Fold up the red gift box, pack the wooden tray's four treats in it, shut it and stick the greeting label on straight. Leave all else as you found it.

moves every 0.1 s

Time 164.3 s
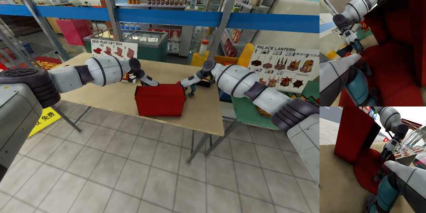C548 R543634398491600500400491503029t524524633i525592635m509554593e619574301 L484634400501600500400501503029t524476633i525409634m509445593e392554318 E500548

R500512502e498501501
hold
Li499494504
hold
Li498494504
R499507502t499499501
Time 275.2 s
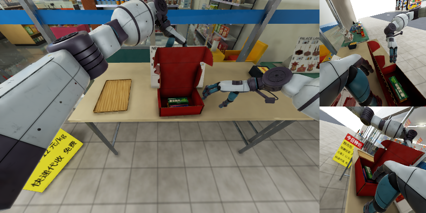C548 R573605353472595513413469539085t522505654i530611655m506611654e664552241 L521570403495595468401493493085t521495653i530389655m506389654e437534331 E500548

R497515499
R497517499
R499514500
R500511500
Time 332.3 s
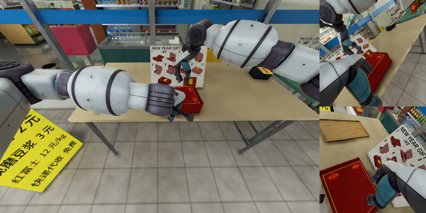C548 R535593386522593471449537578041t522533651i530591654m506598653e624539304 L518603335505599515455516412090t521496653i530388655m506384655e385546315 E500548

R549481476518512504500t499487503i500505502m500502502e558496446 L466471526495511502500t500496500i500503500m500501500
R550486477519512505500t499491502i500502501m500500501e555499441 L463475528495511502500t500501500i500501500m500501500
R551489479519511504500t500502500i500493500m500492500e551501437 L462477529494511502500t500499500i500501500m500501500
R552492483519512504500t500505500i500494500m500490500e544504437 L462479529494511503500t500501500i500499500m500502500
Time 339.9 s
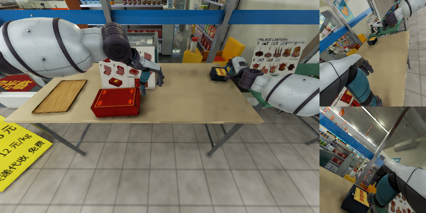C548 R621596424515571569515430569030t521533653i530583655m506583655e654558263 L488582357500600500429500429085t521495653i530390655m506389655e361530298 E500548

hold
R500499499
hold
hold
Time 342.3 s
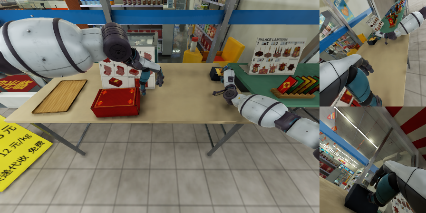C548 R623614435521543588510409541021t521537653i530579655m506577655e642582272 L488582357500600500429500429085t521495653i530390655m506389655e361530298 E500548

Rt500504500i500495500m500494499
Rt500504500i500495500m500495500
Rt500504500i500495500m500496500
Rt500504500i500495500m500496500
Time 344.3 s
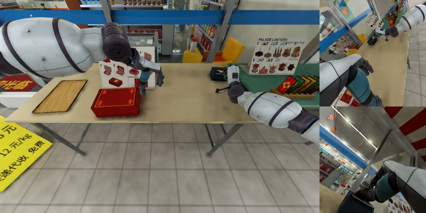C548 R622603428521543588510410541000t522548652i530564654m506564654e648576266 L488582357500600500429500429085t521495653i530390655m506389655e361530298 E500548

hold
R500496500i499497499
R499477499
R496458497
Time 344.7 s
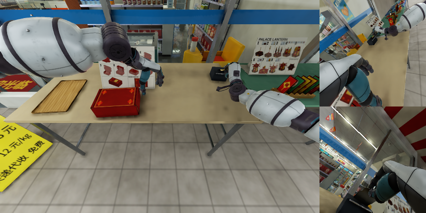C548 R622596428521542588510409541000t521548652i530564654m506564653e648575266 L488582357500600500429500429085t521495653i530390655m506389655e361530298 E500548

R484458488500499500500e511480492
R470470478499497500500
R461484472499497500500
R458495469499497500500t501507498i500496498
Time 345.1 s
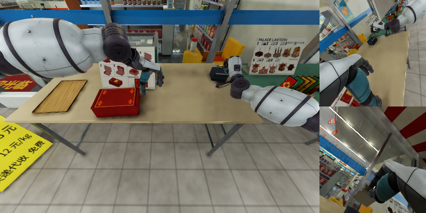C548 R608586419518543588509410542000t521548652i529564654m506564653e653569262 L488582357500600500429500429085t521495653i530390655m506389655e361530298 E500548

R456501469498496500500t501508498i500495498e505498492
R456501469498496500500t501509497i500494498e504497494
R456501468499496501500e502500496
R456501468499496501500m500497499e501502497
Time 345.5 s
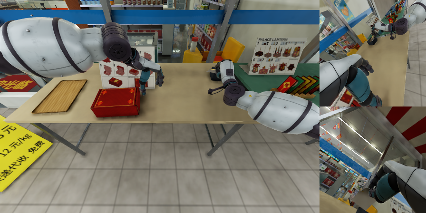C548 R589586405513545588507411545000t521548652i530564654m506564654e654568258 L488582357500600500429500429085t521495653i530390655m506389655e361530298 E500548

R456502469499497500500e500503499
R455501469499497500500
R455501469498496500500
R455501468498496500500
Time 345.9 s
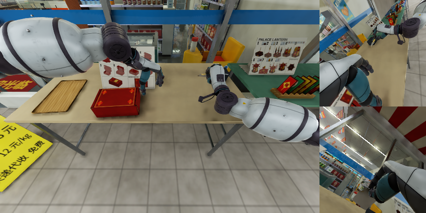C548 R570586391509547588504412547000t521548652i530564654m505564654e654570258 L488582357500600500429500429085t521495653i530390655m506389655e361530298 E500548

R456501468499497500500e494508507
R456501469499497501500e493509509
R456500469499496501500e491511510
R455501469498496500500t501508498i500495498m501498499e489513511
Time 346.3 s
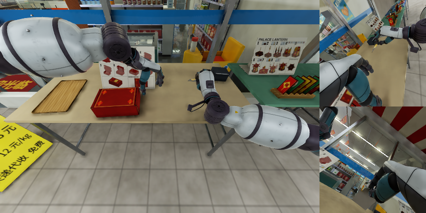C548 R551586377504549587502413548000t521548652i530564654m505564654e651574262 L488582357500600500429500429085t521495653i530390655m506389655e361530298 E500548

R456501469498497500500t501507498i500496498m501499499e486515514
R456501469499497500500t501506499i499496499e483518516
R455501468t501507498e479522518
R458500471t501508497i499494498m500498499e476523520
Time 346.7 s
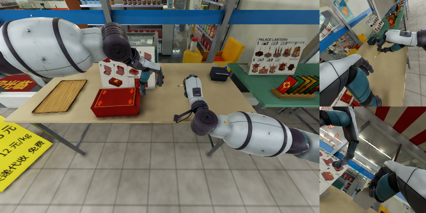C548 R534586365501550587501413550000t521548653i529565655m506564653e643582268 L488582357500600500429500429085t521495653i530390655m506389655e361530298 E500548

R474500482t501510497m500497499
R491501494
hold
Rt501506498i500496498m500498499
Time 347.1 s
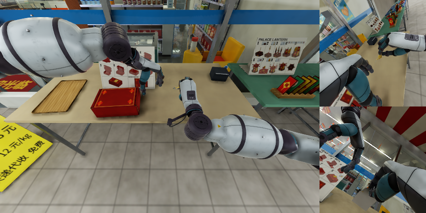C548 R527587360501550587501413550000t521548653i529564654m506564654e639587272 L488582357500600500429500429085t521495653i530390655m506389655e361530298 E500548

hold
hold
B500501500
B500504500
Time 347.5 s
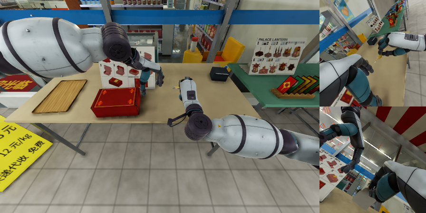C548 R527587360501550587501413550000t521548652i529565654m506564654e639586272 L488582357500600500429500429085t521495653i530390655m506389655e361530298 E500548

B499508500
B499512500
B499516500
B498519500
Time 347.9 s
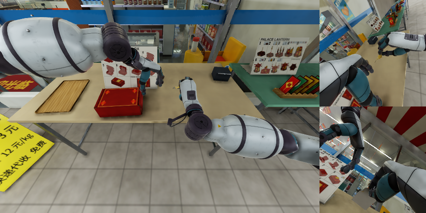C548 R527587361501550587501413550000t521548652i529565654m506564654e640586272 L488582357500600500429500429085t521495653i530390655m506389655e362530298 E500548

B498523500
B498526500
B498529500
B497531500
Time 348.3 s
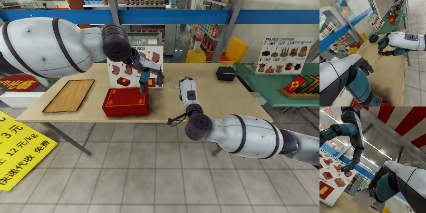C548 R527587361501550587501413550000t521548652i529565654m506564654e641586272 L488582357500600500429500429085t521495653i530390655m506389655e363530298 E500548

B497534500
B497536500
B497537500
B497537501
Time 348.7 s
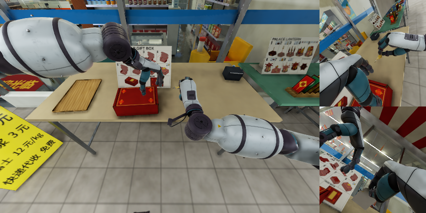C548 R527587361501550587501413550000t521548652i529565654m506564654e641586272 L488582357500600500429500429085t521495653i530390655m506389655e363530298 E500548

B497538501
B497539500
B497539500
B497537500
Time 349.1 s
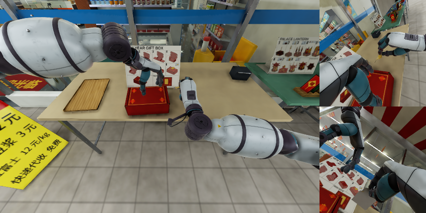C548 R527587361501550587501413550000t521548652i529565654m506564654e641586272 L488582357500600500429500429085t521495653i530390655m506389655e363530298 E500548

B497536500
B497535500
B497533500
B497530500
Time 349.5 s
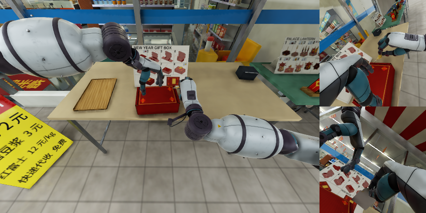C548 R527587361501550587501413550000t521548652i529565654m506564654e639586272 L488582357500600500429500429085t521495653i530390655m506389655e361530298 E500548

B498528500
B498525500
B498521500
B498517500
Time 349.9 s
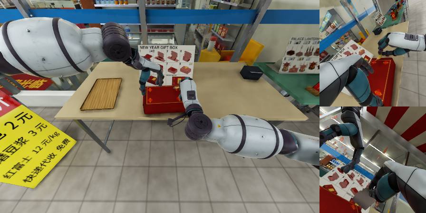C548 R527587360501550587501413550000t521548652i529565654m506564654e639586272 L488582357500600500429500429085t521495653i530390655m506389655e362530298 E500548

B499514500
B499510500
B500506500
R501500500
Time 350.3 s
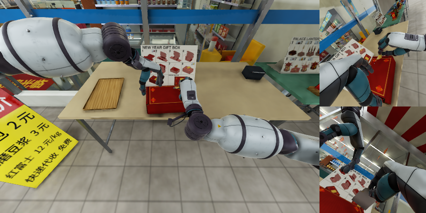C548 R527586361501550587501413550000t521548652i529565654m506564654e640586272 L488582357500600500429500429085t521495653i530390655m506389655e362530298 E500548

hold
hold
hold
hold
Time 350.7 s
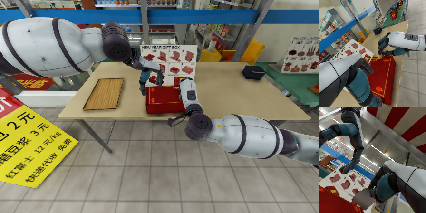C548 R527586360501550587501413550000t521548652i529565654m506564654e639586272 L488582357500600500429500429085t521495653i530390655m506389655e361530298 E500548

R497501502 L497500502500501500500
R484504510 L489500512500505500500
R471509517e472516524 L479500522500510500500
R467519519e468519523 L476502530500512499500
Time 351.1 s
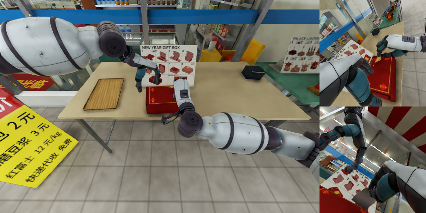C548 R519589365501550587501413550000t521548652i529565654m506564654e633590277 L482582363500600500423500437085t521495653i530390655m506389655e359531296 E500548

R472527515e473520514 L480505533500512499500
R486529504500500500500t502508498e484517503 L494508533500512500500
R498527494t502507498m500499500e495512495 L508512532500512500500
R502522490500500500500e501509491 L518514530501512500500
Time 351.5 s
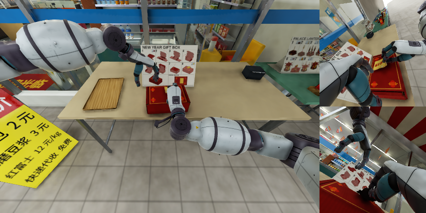C548 R514601366502550587501413550000t521548653i529565654m506564654e626597280 L481586377500600499412500452085t521495653i530390655m506389655e363534300 E500548

R501517491t502506498e501507492 L520514527501511500500
R500510494m500498499 L512510517501507500500
hold
hold
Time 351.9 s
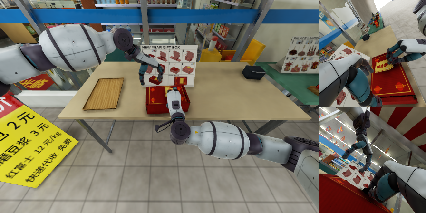C548 R514605364502550587501413550000t521548652i529565654m506564654e626599277 L485589383500600500408500460085t521495653i530390655m506389655e371538306 E500548

hold
L501500500
hold
R501500501
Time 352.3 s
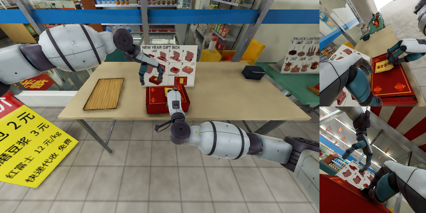C548 R514605364502550587501413550000t521548652i529565654m506564654e626599277 L486589383500600500408500460085t521495653i530390655m506389655e371538306 E500548

R502500500
hold
hold
hold
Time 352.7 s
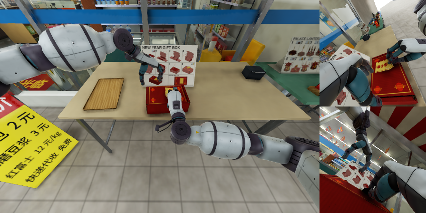C548 R515605364502550587501413550000t521548652i529565654m506564654e626599277 L486589383500600501408500460085t521495653i530390655m506389655e371538306 E500548

R500495501
R500490500500499500500
R500491499500494500500
R501496499500489500500
